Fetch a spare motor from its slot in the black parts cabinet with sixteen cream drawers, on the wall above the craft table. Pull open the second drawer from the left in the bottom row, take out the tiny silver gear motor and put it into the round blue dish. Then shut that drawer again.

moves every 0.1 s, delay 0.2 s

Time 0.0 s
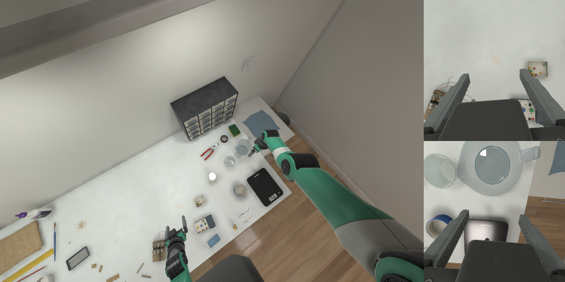C568 R567715315500600500584500553080e567611272 L451714220474588540584500554080e494627151

hold
R497500506503500500500 L500498500
R492500516508500500500 L500496500
R478501522514500500500 L499492501501500501500
R460502522517499500500 L499488501502500501500
R445502513517499500500 L499485501502500502500
R438500503515499501500 L499483501503500502500
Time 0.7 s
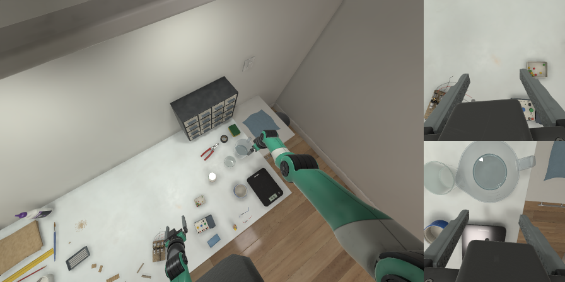C568 R565715319500600507585496553080e566612271 L451713220474588541584500554080e494627151

R437497494513499502500 L500483502
R438495486512499504497 L499483501503500501500
R439492481512499505500 L499483502503500501500
R441489476512499507496 L500483501
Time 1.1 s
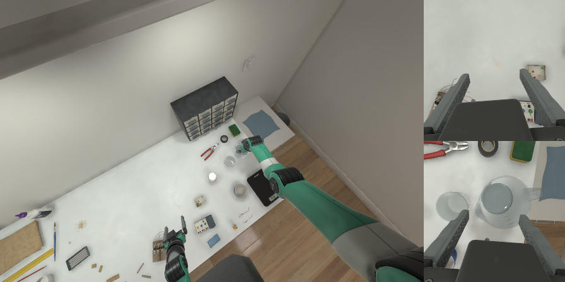C568 R546715322500597524584487553080e558619260 L450708220472586543584501554080e496626148

R444486472511499508500 L500483501502500501500
R446483468511498510500 L500482501503500502500
R449480464510498511500 L500482500
R452478461509498513500 L500482500503501502500
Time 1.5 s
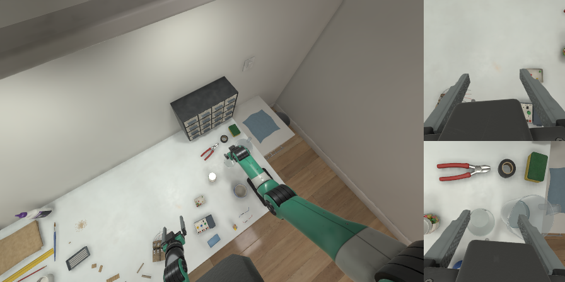C568 R527712315494593537584485552076e555625245 L450702221471584545584500554080e497625146

R455474458508498514500 L500482501
R459471455507498515497 L500482500503500501500
R466472457506498514500 L500483500
R474475462504498512500 L500486500502500501500
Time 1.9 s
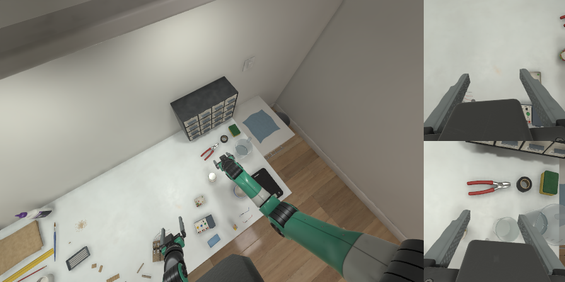C568 R510705303482587547585490551076e558629232 L450696221470583547585500553080e499624143

R483483474502498509500 L501490500
R491490485
hold
hold
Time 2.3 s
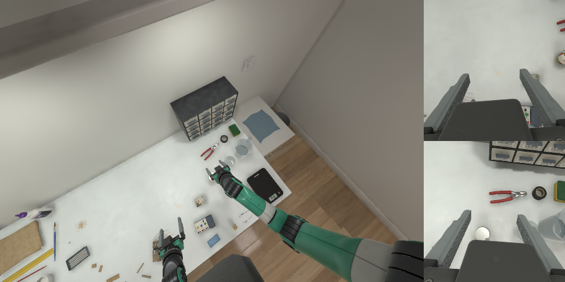C568 R500696290470580551585498553073e566630223 L450691221469581549584500554080e500623141

hold
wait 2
B501499500
B507495500
B517487500
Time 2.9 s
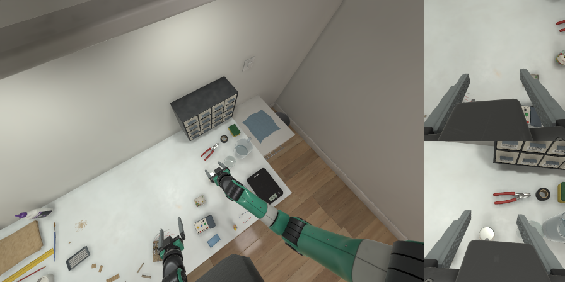C568 R500695289468580551585500553073e567630222 L450691220469581549585500553080e500623141

B528478500
B538470499
B546465499
B552461499
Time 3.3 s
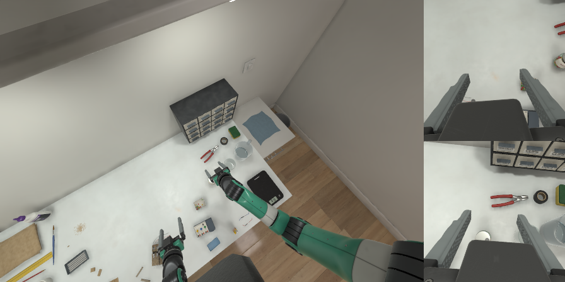C569 R504695289467580551584500554073e571630223 L455691220468581549584500554080e506622141

B553460500
L500500501 B551460500
B547464499
B540469499
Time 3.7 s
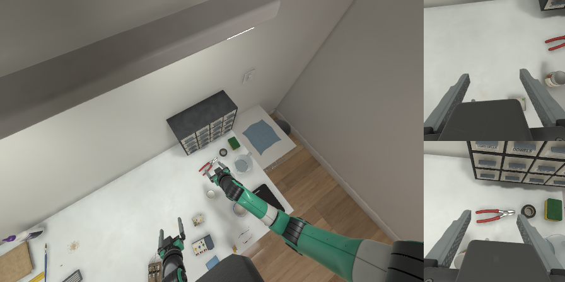C569 R501694292467580551584500554073e568629225 L452690223468581549584500554080e503622144

B531477499
B519485500
hold
hold
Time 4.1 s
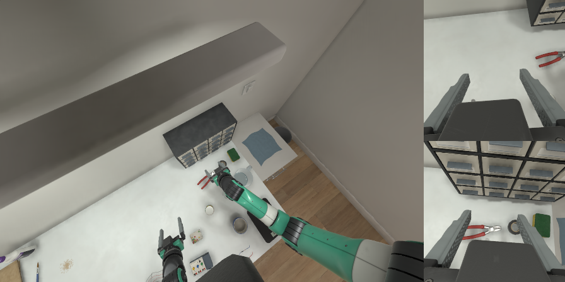C569 R504692288467580551584500554073e571627221 L455688219468581549584500554080e506620139

hold
hold
hold
hold
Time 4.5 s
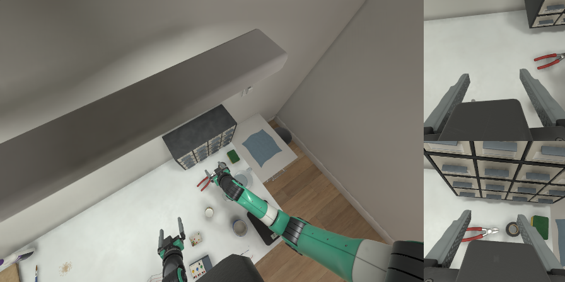C569 R500690285467580551584500554073e567624219 L451685216469581549584500554080e501617137

R500502500 L500502500
R500506500e500506500 L500506500e500506500
R500513500e500514500 L500513500e500514500
R500521500e500522500 L500521500e500522500
R500528500e500526500 L500528500e500526500
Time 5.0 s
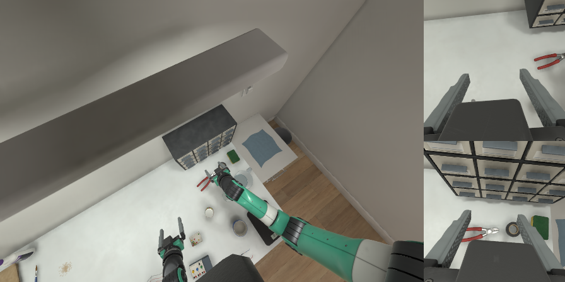C569 R500691285467580551584500554073e567624219 L451686217469581549584500554080e501617137

R500533500e499527501 L500533500e499528501
R500533500e499527501 L500533500e499528501
R500529500e500527500 L500529500e500527500
R500527500e500527500 L500527500e500527500
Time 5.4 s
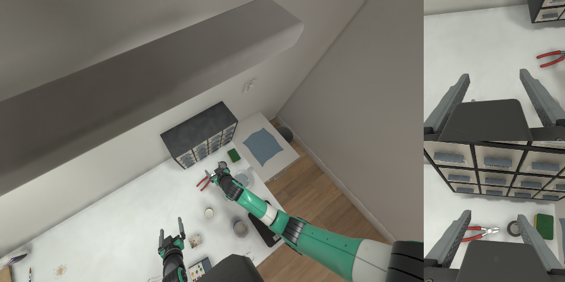C569 R500698288468580551585500553073e566630222 L450694220469581549585500553080e499623141

R500526500e500527500 L500527500e500527500
R500527500e500527500 L500527500e500527500
R500527500e500527500 L500527500e500527500
R500527500e500527500 L500527500e500527500
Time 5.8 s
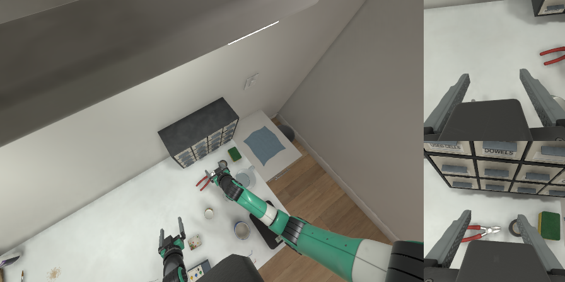C568 R499697288467580551584500554073e567629222 L450693219468581549584500554080e501622141

R500527500e500527500 L500527500e500527500
R500526500e500527500 L500526500e500527500
R500526500e500527500 L500526500e500527500
R500527500e500527500 L500527500e500527500
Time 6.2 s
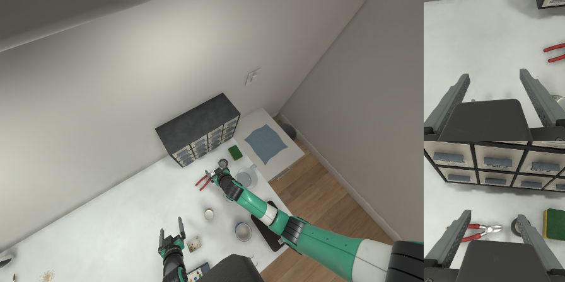C569 R505701288467580551584500554073e572633222 L456697219468581549584500554080e506626141

R500526500e500527500 L500526500e500527500
R500524500e501527500 L500524500e501527499
R500518500e501526499 L500518500e501525498
R500512500e501518499 L500512500
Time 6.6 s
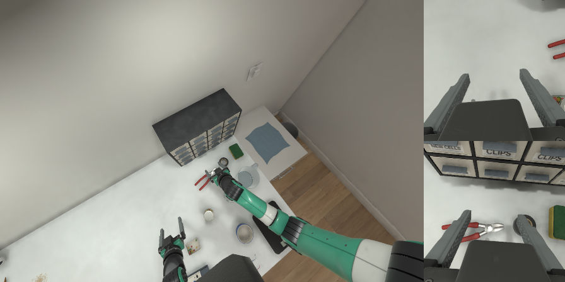C569 R497699283468580551585500552073e563630216 L447694216469581550585500552080e496623136

L500505500
hold
hold
R496504507
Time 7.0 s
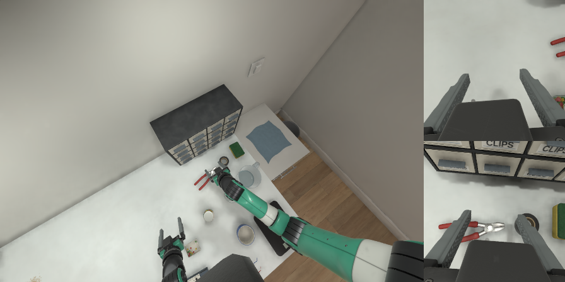C569 R500697287467580551584500554073e567631221 L450692219469581549584500554080e501624139

R490507515
R483512527
R477515535
R475516539
R475515539
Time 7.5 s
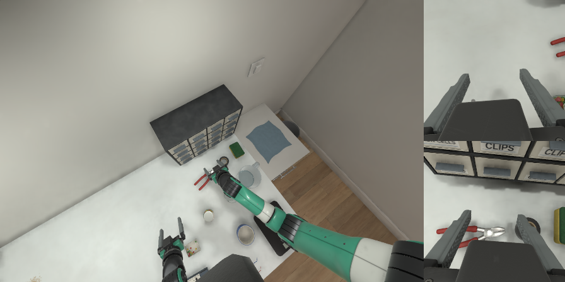C569 R497699291467580551584500554073e563631224 L450692219469581549584500554080e501624139

R478512535
R482509529
R486506522
R489504516
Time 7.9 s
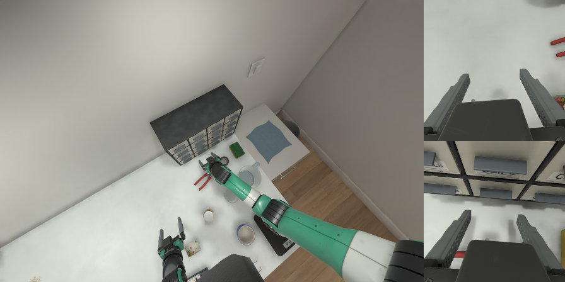C569 R489704304467580551584500554073e550628236 L450692219468581549584500554080e501624139

hold
R497501505
hold
R500500500500499500477
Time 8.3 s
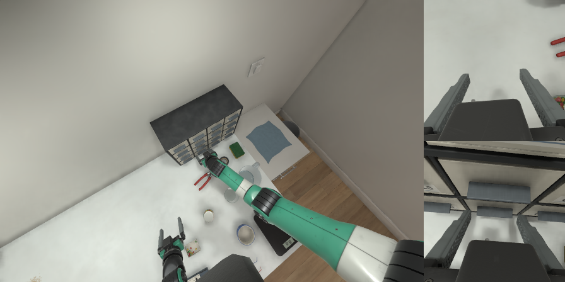C569 R485705310467580551584500554073e543623243 L450692219468581549584500554080e501624139

hold
hold
R500500500
hold
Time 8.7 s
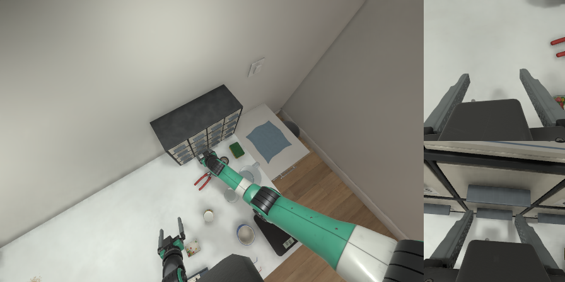C569 R485706310467580551584500554059e543623244 L450692219469581549584500554080e501624139

hold
R500500500500500500493
R500500500500500500504
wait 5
R505500492
R511500484
R518500472
R522500465
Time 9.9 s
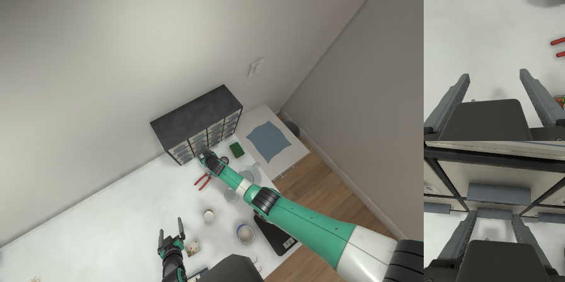C569 R486706309467580550584500554056e543623243 L450692219469581549584500554080e501624139

R525500462
R525500460
R524500462
R522500465
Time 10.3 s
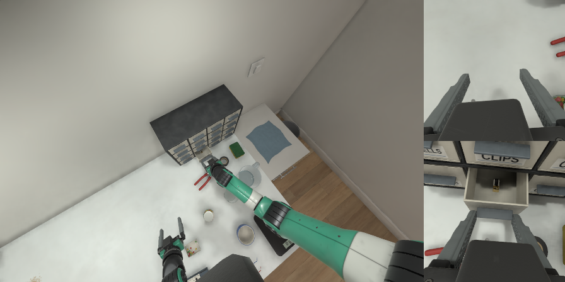C569 R493706298467580551584500554056e553629233 L450692219469581549584500554080e501624139

R517500473
R512500481
R507500489
R503500494499500500510
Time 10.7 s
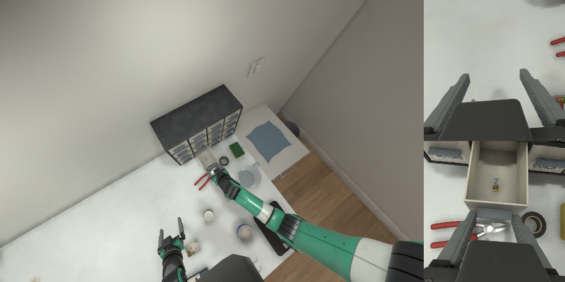C569 R500705287468580551584500554056e564631223 L450692219469581549584500554080e501624139

R501500497500500500509
hold
hold
hold
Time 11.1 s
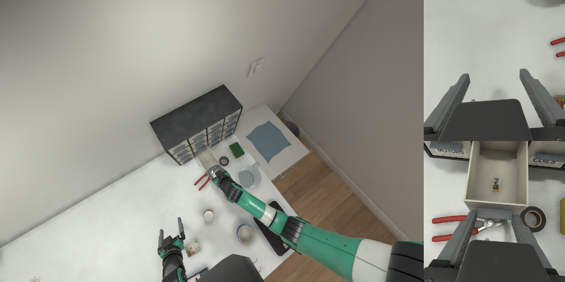C569 R501705285468580551584500554062e566631221 L450692219469581549584500554080e501624139

hold
R501491499
R501481499
R500470501
R497468505500500500490
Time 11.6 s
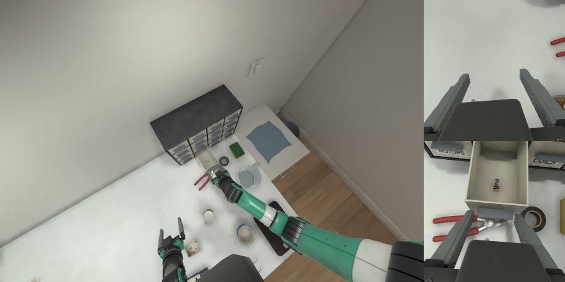C569 R501704285467580551584500554065e567631221 L450692219469581549584500554080e501624139

R490473516
R484483525499500499480
R478493534498500499500
R477499536497500498484
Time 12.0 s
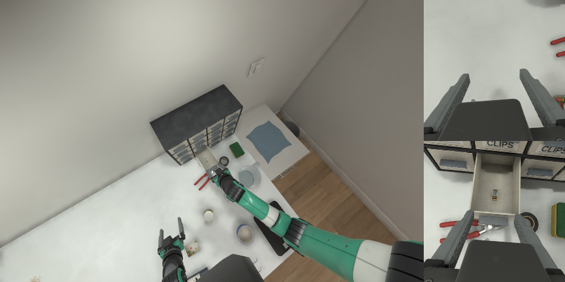C569 R500695287467580551584500554057e568631220 L451692219469581549584500554080e501624139

R481501530
R487501522498500499500
R493500512
R497500506
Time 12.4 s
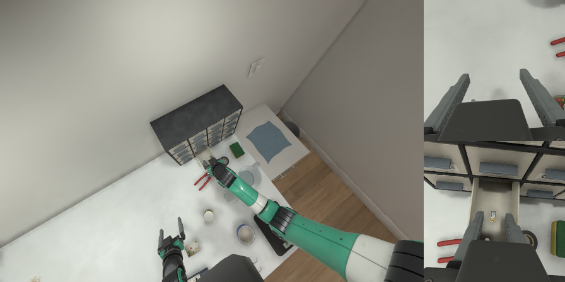C569 R493694298469582549584500554034e558630229 L450692219468581549584500554080e501624139

hold
hold
hold
hold
hold
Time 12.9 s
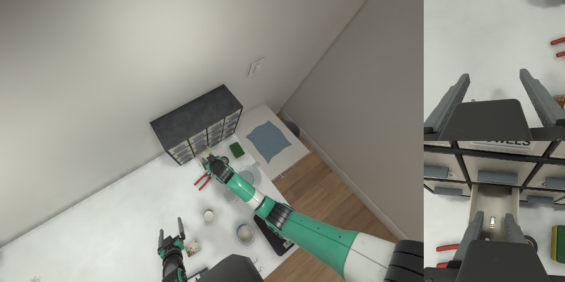C569 R491694300469582548584500554034e555629231 L450692219469581549584500554080e501624139

R499500499
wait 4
R500507500498500498500
R500515500495500496500
R500524501491500494500
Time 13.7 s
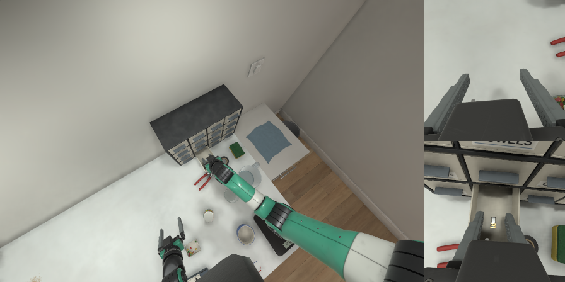C569 R491694300469582548584500554034e555629231 L450692219469581549584500554080e501624139

R500529501489500493500
R500532501489500493500
R500532500491500494500
R500526500
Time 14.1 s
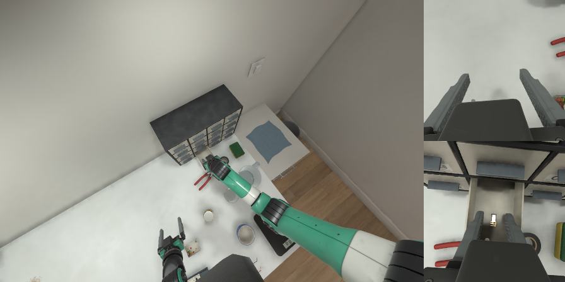C569 R491700300473587541584500554034e550628236 L450692219469581549584500554080e501624139

R501519500
R501511499
hold
hold
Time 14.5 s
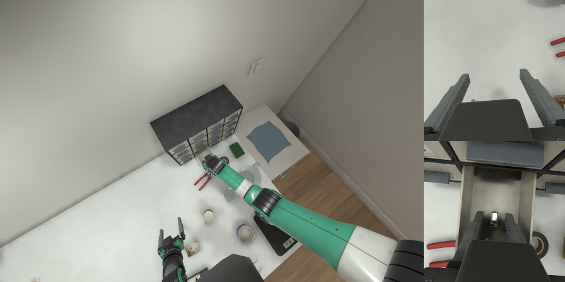C569 R491710300478591535584500554034e544624243 L450692219468581549584500554080e501624139

R500500500500500500466
hold
hold
hold
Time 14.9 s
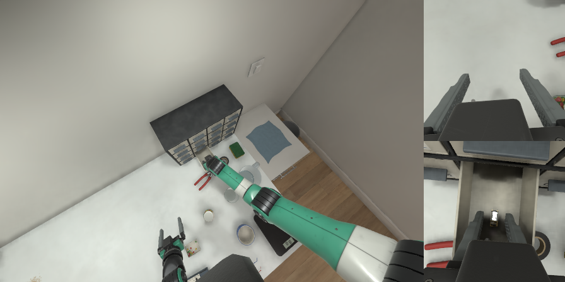C569 R491711300478591534584500554034e543624243 L450692219469581549584500554080e501624139

hold
hold
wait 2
R500490500503500502500
R500478500507500504500
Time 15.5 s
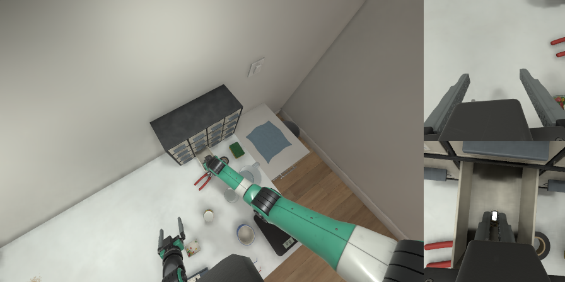C569 R491711300478591534584500554011e543624243 L450692219469581549584500554080e501624139

R500463499511500507500
R501454498514500509500
R503455495513499509500
R507463488511497508500
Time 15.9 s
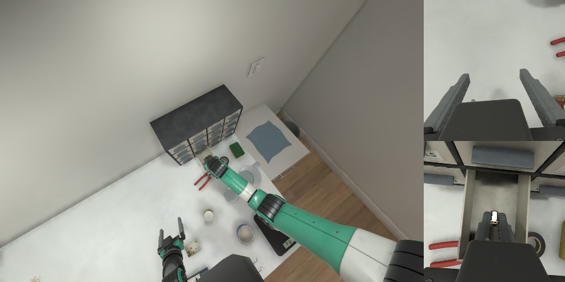C569 R491704300474587541584500554011e548626238 L450692219469581549584500554080e501624139

R513477476507495505500
R518489462504491503500
R519497448501487501500
R518500437500483500500
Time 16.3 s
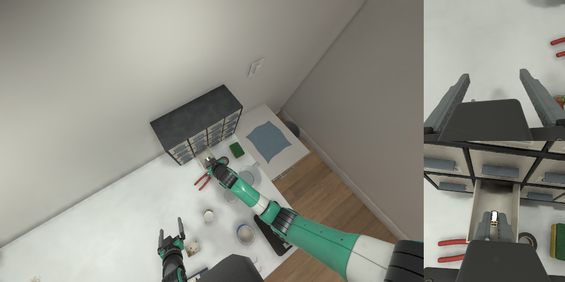C569 R494692296466580550582500557011e559631228 L450692219469581549584500554080e501624139

R514500431499481499500
R511500428498478498500
R508501427498477498500
R508501428497476498500
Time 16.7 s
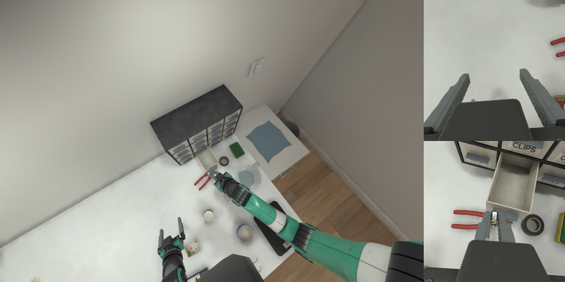C569 R499692276458580543571499571011e573631216 L450692219469581549584500554080e501624139

R508501430498475498500
R510501433498475498500
R512501437498474498500
R514501439498475497500
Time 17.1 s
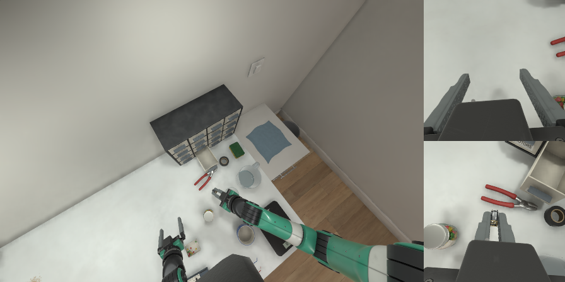C569 R502692253450582529550499587011e586629212 L450692219469581549584500554080e501624139

R516501442498475497500
R518501445498475497500
R521501448498475497500
R523501451499475497500
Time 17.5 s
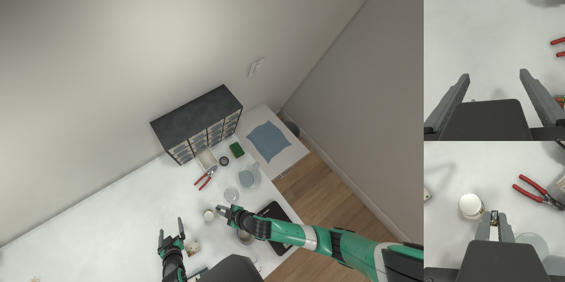C569 R507692233447583514524499597011e597626215 L450692219469581549584500554080e501624139

R526501454499475497500
R528501457500474496500
R530502460500475496500
R531503463500475496500
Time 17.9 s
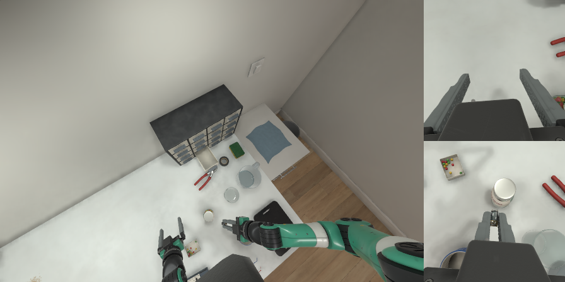C569 R514692218448585499497499600011e604622222 L450692219469581549584500554080e501624139

R534506468500475495500
R537510472501476494500
R540517479502477493500
R541524485503478492500
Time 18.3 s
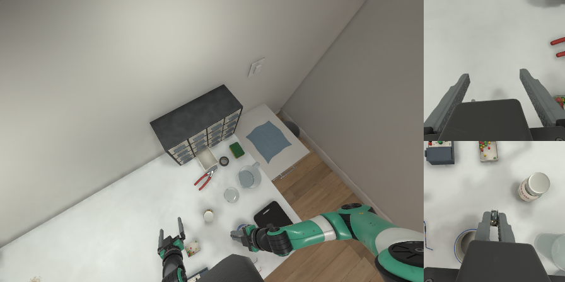C569 R524693206454588486469500595011e607619232 L450692219469581549584500554080e501624139

R537532489503480493500
R531538492503483494500
R522536495502488496500
R514528496501492497500
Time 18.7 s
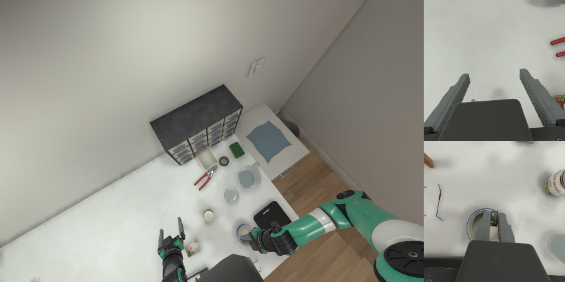C569 R537701201465591479447500585011e606618241 L450692219469581549584500554080e501624139

R507516497
hold
R501502500
hold
